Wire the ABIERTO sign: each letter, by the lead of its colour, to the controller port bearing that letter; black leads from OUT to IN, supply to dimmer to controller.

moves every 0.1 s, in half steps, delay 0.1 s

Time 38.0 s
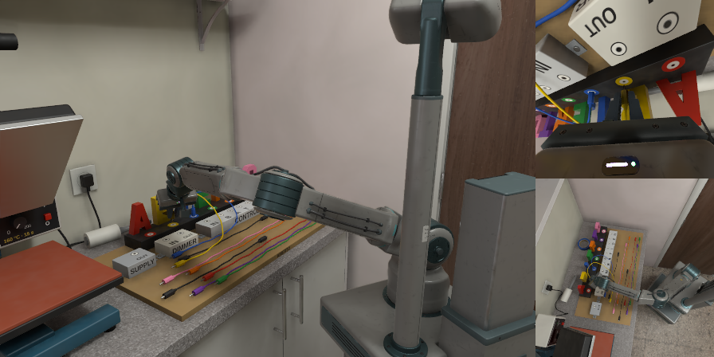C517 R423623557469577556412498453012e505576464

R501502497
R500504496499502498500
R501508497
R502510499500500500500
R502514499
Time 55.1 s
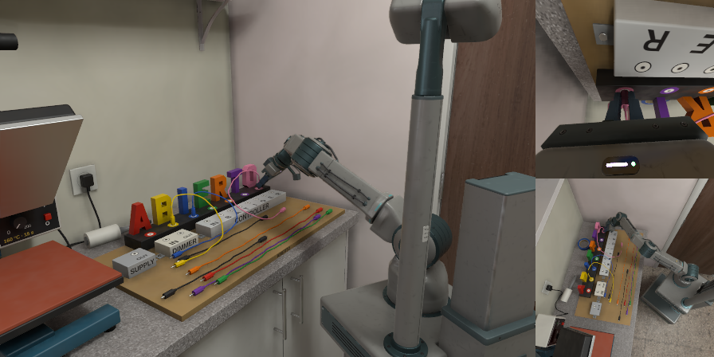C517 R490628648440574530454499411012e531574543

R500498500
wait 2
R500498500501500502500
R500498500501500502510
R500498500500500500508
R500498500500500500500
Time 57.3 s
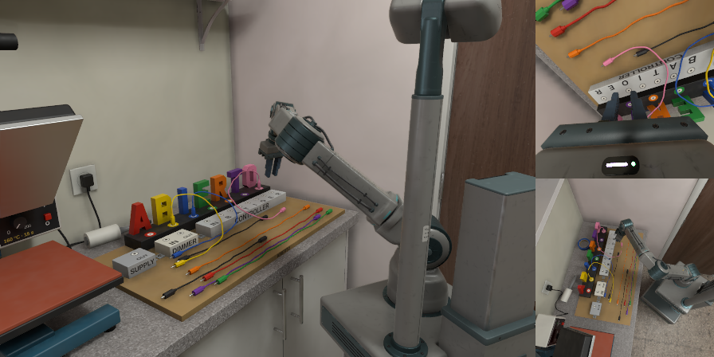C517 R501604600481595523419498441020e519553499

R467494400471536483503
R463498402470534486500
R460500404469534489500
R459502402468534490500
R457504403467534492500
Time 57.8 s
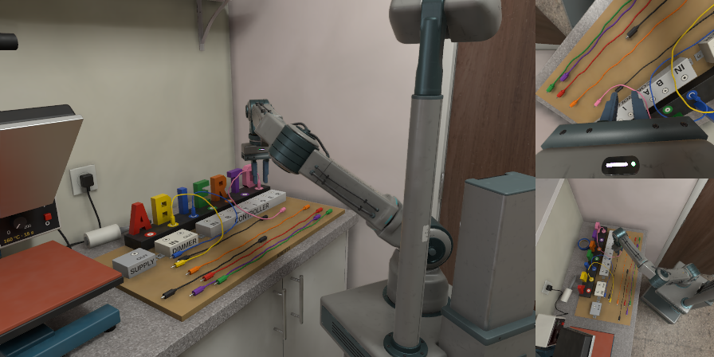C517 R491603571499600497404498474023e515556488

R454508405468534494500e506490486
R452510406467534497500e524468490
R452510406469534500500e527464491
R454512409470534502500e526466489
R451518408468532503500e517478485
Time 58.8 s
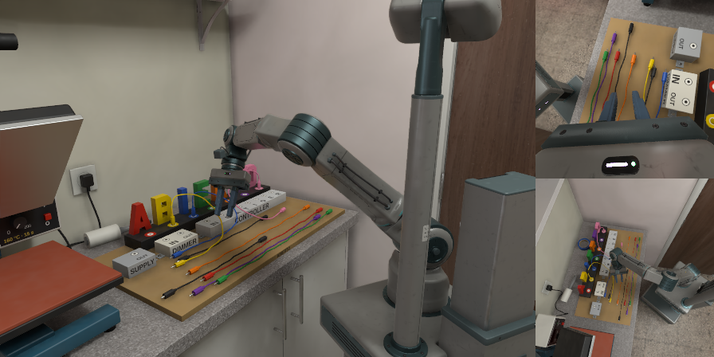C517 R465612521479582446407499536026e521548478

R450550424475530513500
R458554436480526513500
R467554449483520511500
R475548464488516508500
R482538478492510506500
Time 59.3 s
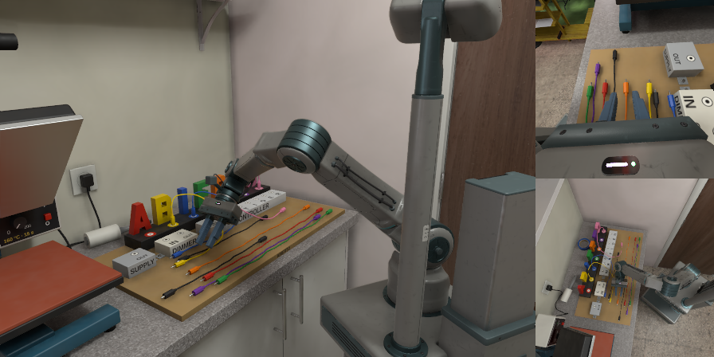C517 R455624504459567439417500556026e520550470

R491524487496506505500
hold
hold
hold
hold
hold
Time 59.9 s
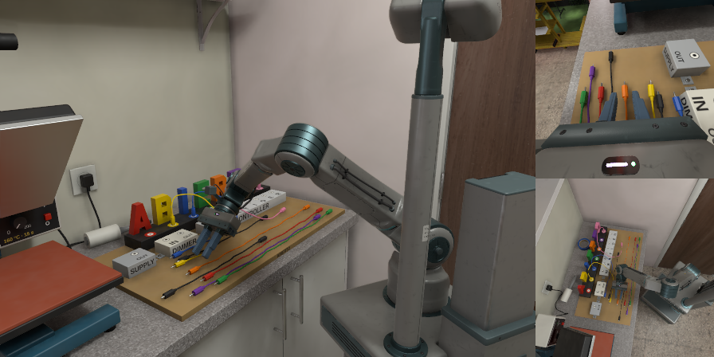C517 R452630501453564439420500560026e518552469

R491506487500498500493
R483514475500496500500
R482524473499496498500
R488530481
R494530492500498500500
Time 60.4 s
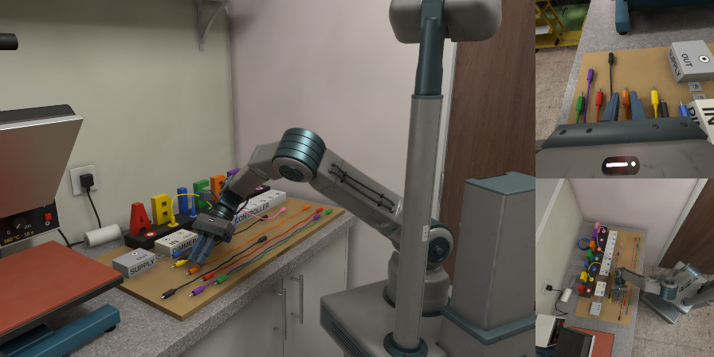C517 R449634496455564437419500558019e517554467

R498522496
R500512500
hold
R500502500
R500500500500500500481
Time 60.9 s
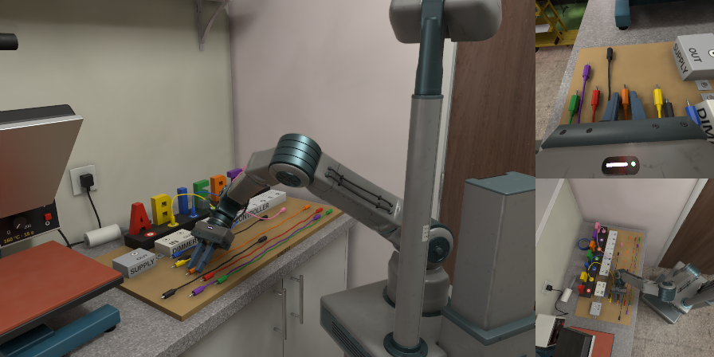C517 R448638495456564437418500558019e515557467

hold
hold
hold
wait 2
R503478501502496499500
R505454504504488498500
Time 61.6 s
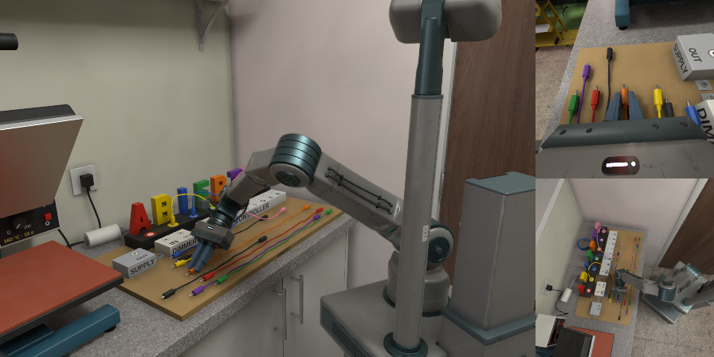C517 R448638495456564437418500558012e515557467

R507440510509474495500
R514440518514462493500
R517448525518454491500
R519458528519450493500
R522466534520450494500
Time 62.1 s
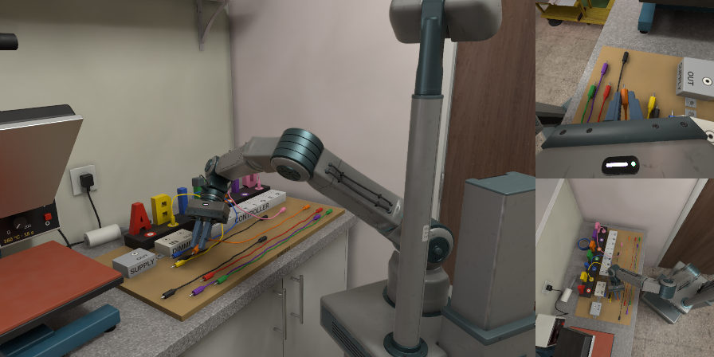C517 R452623500480574435404500529012e516555470

R524468537523450497500
R525472541524450499500
R527476545523452502500
R529478553524452503500
R531476556525454505500
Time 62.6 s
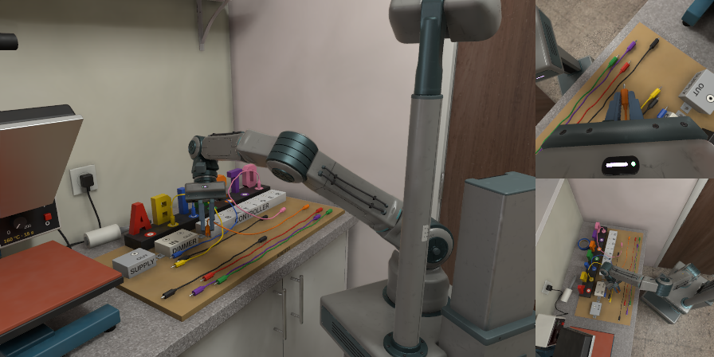C517 R457616509506585448401499487012e514557475

R532478562526454507500
R534480566526456511500
R535482569525456514500
R535482574525456514500
R536484578524458517500
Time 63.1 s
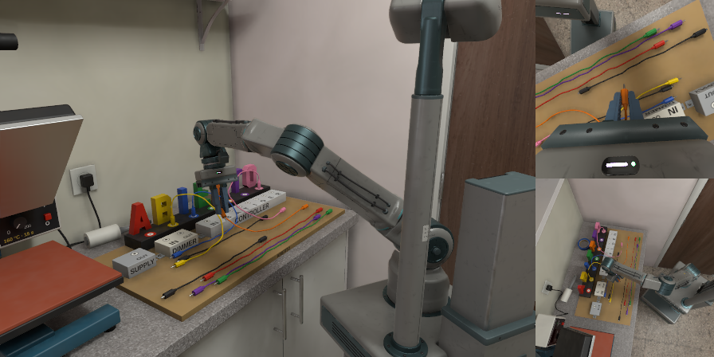C517 R466611527514596475415498447012e516553475

R535484581523460519500
R536482585523460522500e538458508
R535482586521460523500
R534484588517462525500
R530484590516462528500
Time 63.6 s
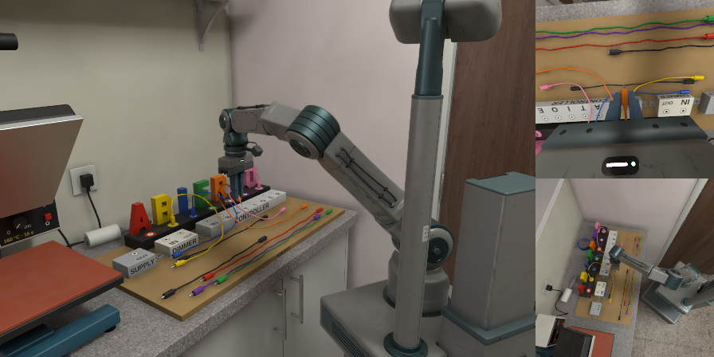C517 R476606551497600501444499417012e525544476

R527486592515464529500
R526484595513464529500
R520484596511464530500
R514484598510466533500
R503484599508468534500
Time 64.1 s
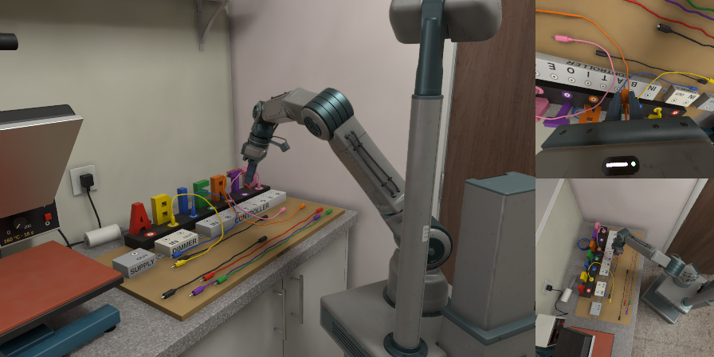C517 R483601577468595507476498403012e535536490

R493486600506470533500
R477492604504472534500e487548603
R464504601501476533500e469574606
R455538584500482527500e456590590
R452568560499488521500e454592568
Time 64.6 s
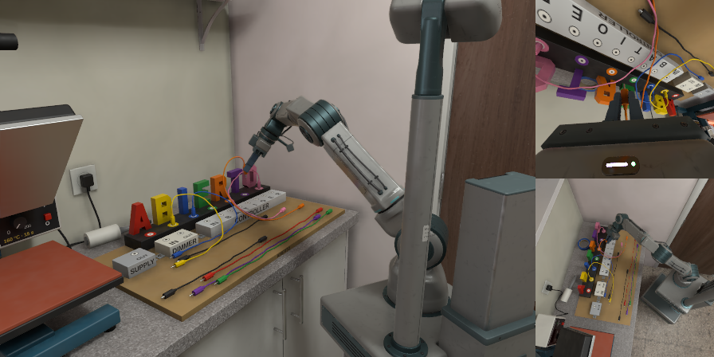C517 R479599602442582500499499400012e534545517

R452578533500494513500e462576544
R455576516501498506500
R458562506
R464548505e478540509
R472532503e479536504
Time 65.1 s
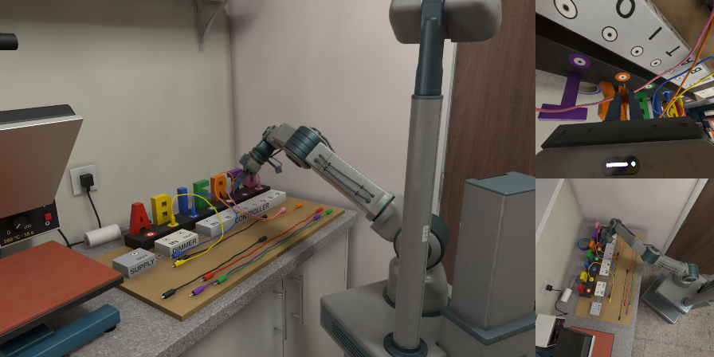C517 R466618612434575496505500400012e525564528

R482520500e483526502
R490510498
hold
hold
hold
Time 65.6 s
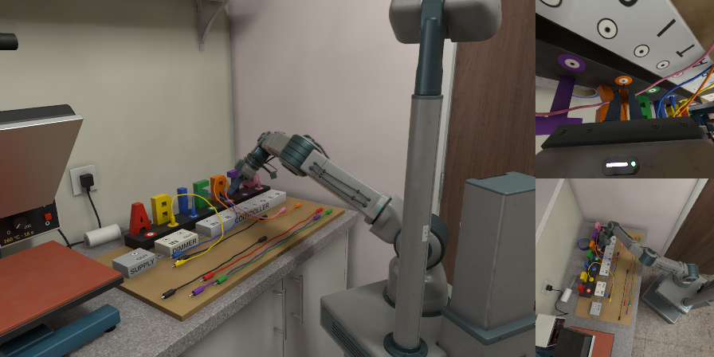C517 R462622612434575496505500400012e522569529

hold
hold
hold
hold
R503502501
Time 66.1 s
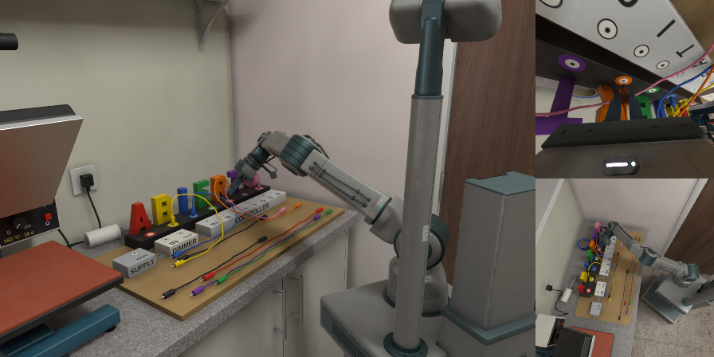C517 R462622612434575496505499400012e522569529

R503506501
R503508501
R500510500
R500514500
R500516500
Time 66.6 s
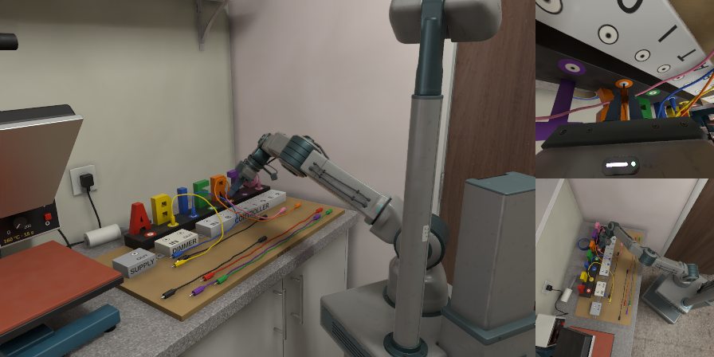C517 R463624612434575496505500400012e522570529

hold
R503508501
hold
hold
R502514499
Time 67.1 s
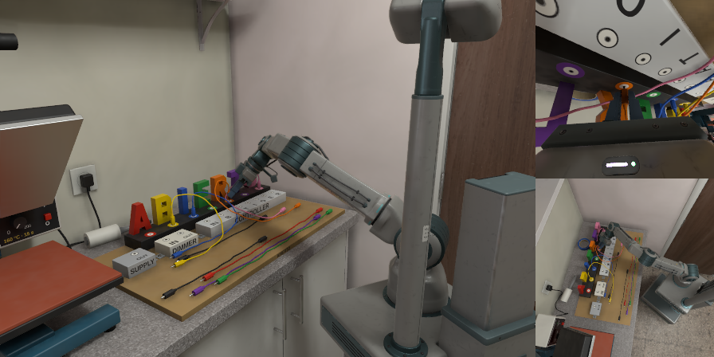C517 R463626612434575496505500400012e521570529

R502520499500500496500
R503528501
R503534501499500494500
R503534501498500492500
R503532501
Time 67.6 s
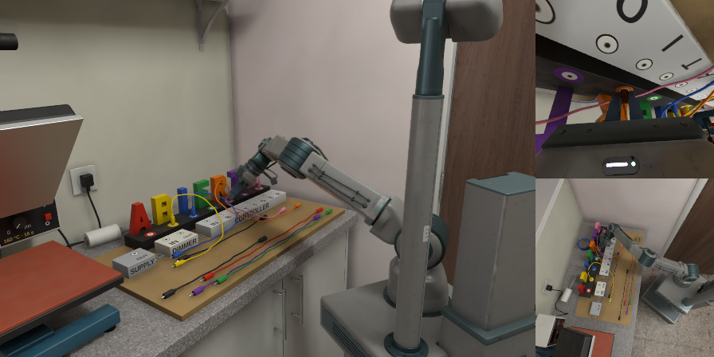C517 R463628612434575497505500400012e521571529

R503534501
R503532501
R503522501499500494500
R503510501
R503502501498500496500
R503496501
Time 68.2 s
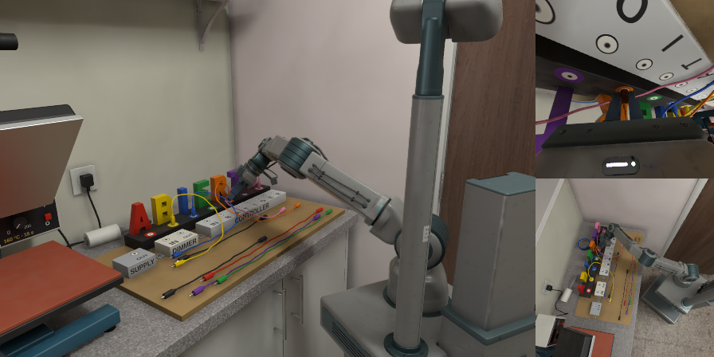C517 R463628612434575497505500400012e521571529

hold
hold
R502498499
hold
hold
hold
R500500500
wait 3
R502500499500500500510
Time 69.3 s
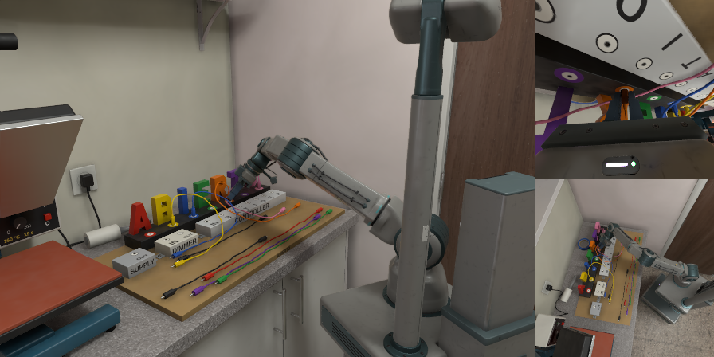C517 R462628612435576496505499400012e521571529

R502500499500500500508
hold
hold
R503494501
R518476500500498500500
R538456499502498499500
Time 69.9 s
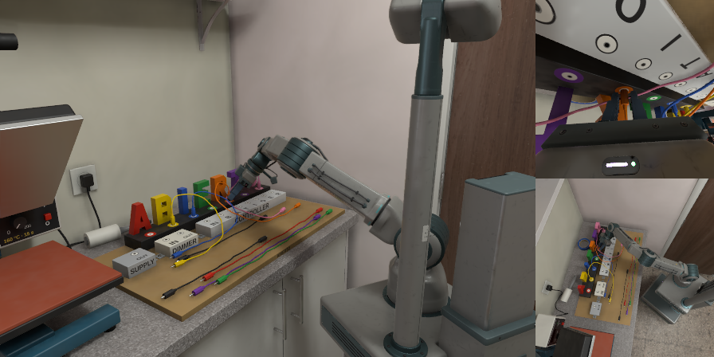C517 R463627612435576496505499400020e521571529

R559442492502496495500
R575436484501494488500
R586438474502490481500
R591444467502486474500
R592452464503482467500
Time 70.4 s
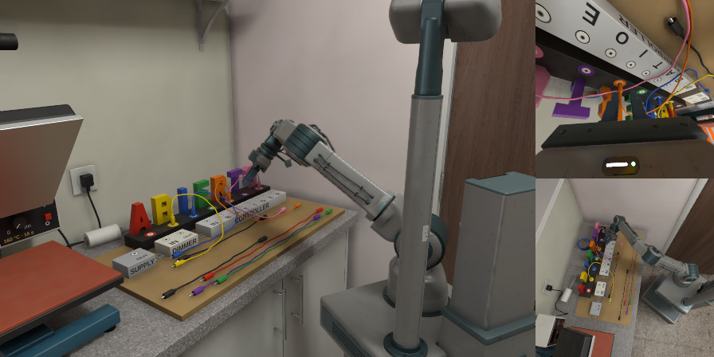C517 R477614610439579495509500400020e525560525

R590462465504480464500
R586472467507478461500
R584478471509478457500
R577486474513476455500
R573492481516474456503
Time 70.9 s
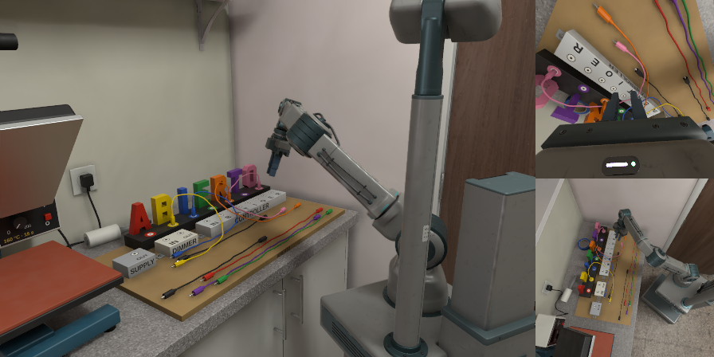C517 R503603600472596492528500404020e527553517

R569498485518474455500
R564502490519476454500
R559506492523476457500
R557510493524474459500
R556518496526474458500
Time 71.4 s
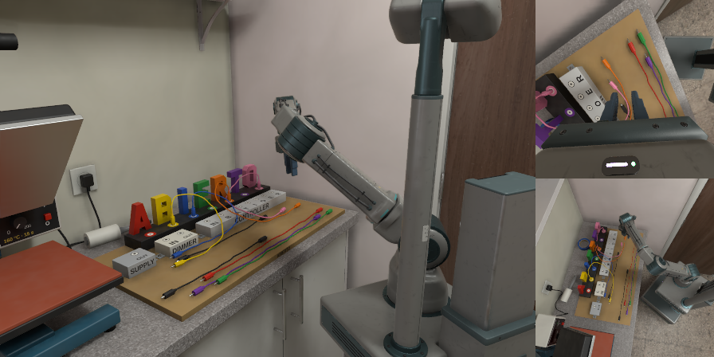C517 R521603596511599508549501413023e520554504

R554526500528474459503
R548536502530474462500e456546428
R547544503531476464500
R541558506530476467500
R535568507530478471500
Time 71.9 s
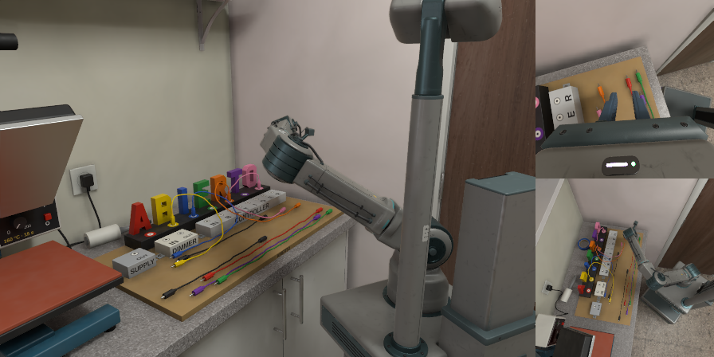C517 R536611596539584538568501427026e510563486

R526570507525482478500
R517564507519488484500e475558477
R510552506511492490500e481546489
R505536504506496495500
R501516502
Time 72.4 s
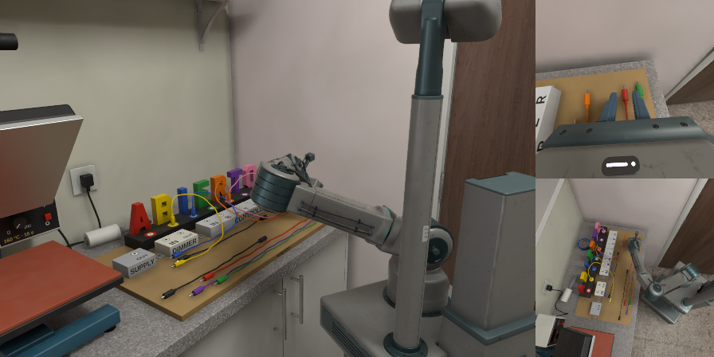C517 R542628598546567559578501438026e503577477

R500506500
hold
hold
hold
R508508512499498498493
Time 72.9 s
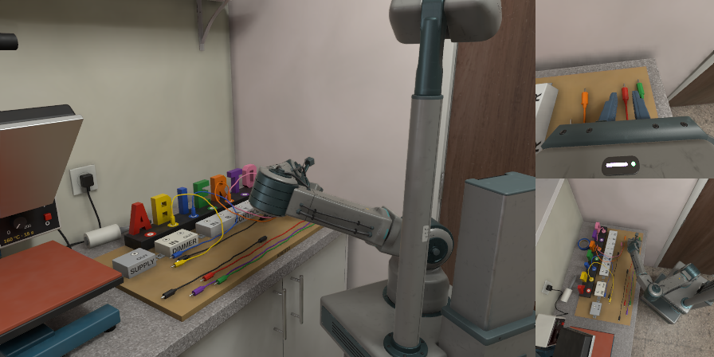C517 R542630598546566560578501438026e503578476

R516518523
R516528523500498500500
R512534514
R505530506
R504524503
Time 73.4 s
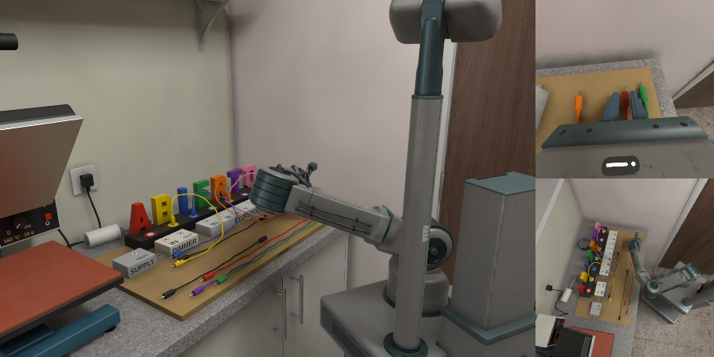C517 R545636602546565560579501439019e503579482

R501514502
hold
hold
R500500500500500500481
hold
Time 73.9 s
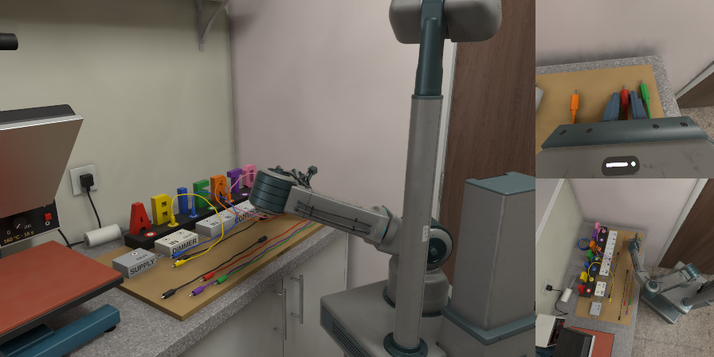C517 R545639603546565560579501439018e502580483

hold
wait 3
R499478498498504501500
R497454495496510502500e501498497
R491442487492524506500e498504505
R484440481488538513500e499506521
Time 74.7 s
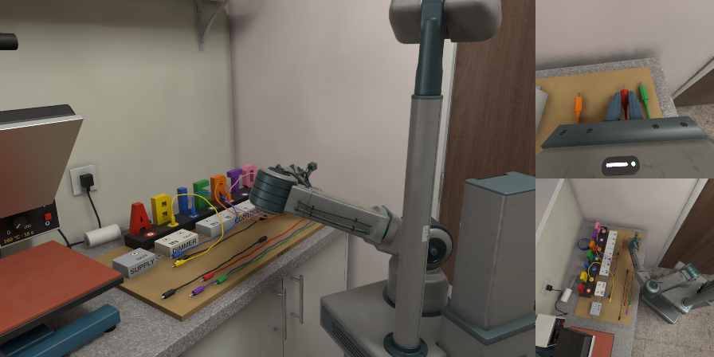C517 R545634602547566558577501436012e502579482

R477446476488548515500e501502533
R473456469488550515500e504496538
R467464465489550517500e507492539
R462468461489550522500e510484537
R457472459489550523500
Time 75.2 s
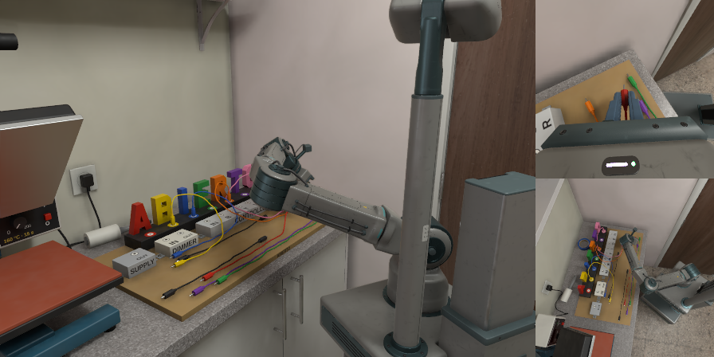C517 R538621595555578529545501411012e503579490

R450474456492548524500
R444478452495546525500
R440480448498546526500
R434480446498546528500
R430482446501542529500e517460480
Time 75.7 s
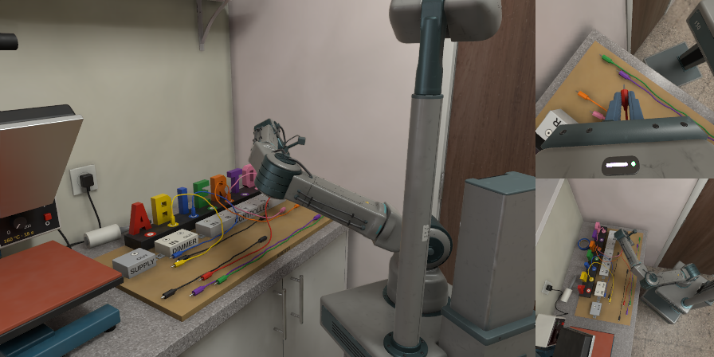C517 R526615584545589503507500400012e506573494

R426482443504540529500e517460467
R423482441506540529500
R418484441506538526500
R416486442508538525500
R416486442511536526500
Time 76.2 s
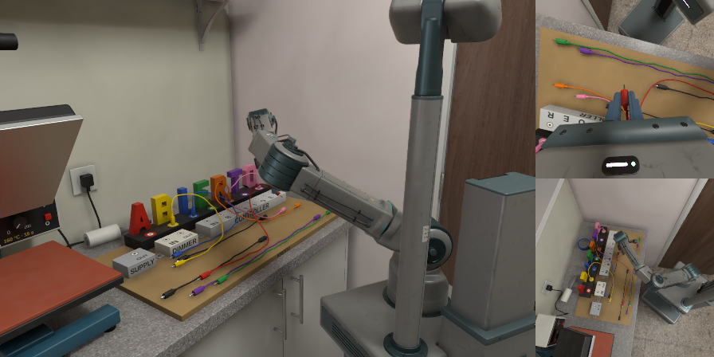C517 R503609567517598493465500406012e509565485

R415486443513534525500e499504431
R412486442515534524500e496514430
R408488443516534523500
R407486446518532522500
R407486449520532521500
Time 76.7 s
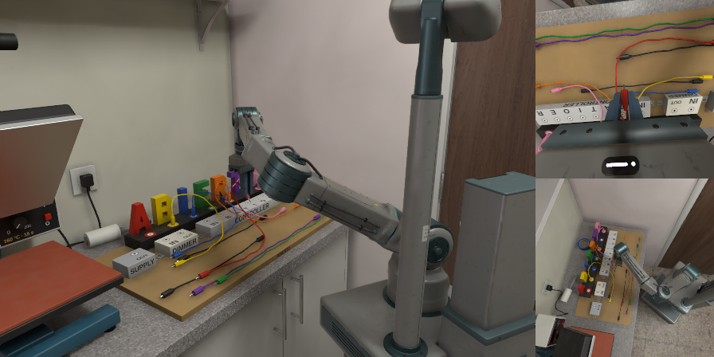C517 R482606553496600502439499421012e509567467

R404486452521530519500e497536441
R401486456521530519500e492544453
R398488462523528518500e493542463
R394488469524528517500e497524477
R391488479523526515500e494520496
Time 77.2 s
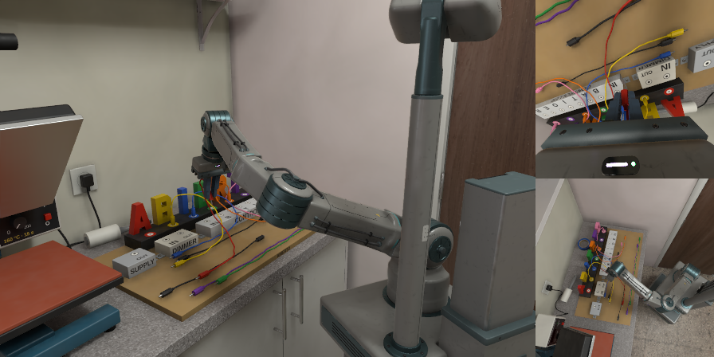C517 R453602539482595526417500444012e508576452

R389490489525524514500e489516517
R386496502525522514500
R387502513524518512500
R397526523521514510500
R413552527518510509500
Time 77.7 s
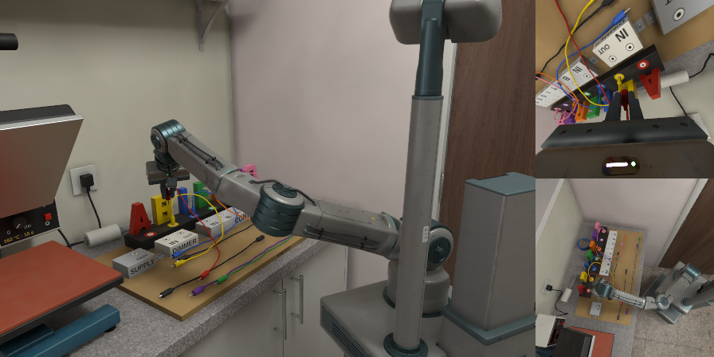C517 R423600536480584551407500463012e503583460

R443570520512506505500
R471578513506504504500e490538507
R490570507e495526485
R499556503e500516478
R501540502e501512484
